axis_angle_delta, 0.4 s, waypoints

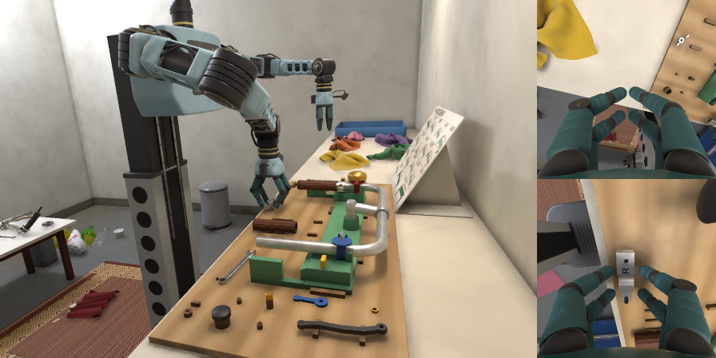R 304 -41 38, 0 -1 -100, 99 -11 0, 32, tips 19 -24 131, 19 24 131, -19 24 131, -19 -24 131. L 404 369 204, 0 0 -100, 25 -97 0, 2, tips 19 11 130, 19 -8 128, -19 -9 129, -19 11 129. Base. Camera 597 -934 364, -30 92 -26, 95 30 -6

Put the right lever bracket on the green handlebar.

right position: 0.0 0.0 0.0; gripper: 2.2; thumb: 0.0 0.5 0.0; index: 0.0 -0.5 0.0; middle: 0.0 -0.5 0.0; ring: 0.0 0.5 0.0
left position: 0.0 0.0 0.0; gripper: 0.0; thumb: 0.0 -1.5 -0.9; index: 0.0 2.1 -1.3; middle: 0.0 2.2 -1.4; ring: 0.0 -2.2 -1.3
base: 0.0 0.0 0.0
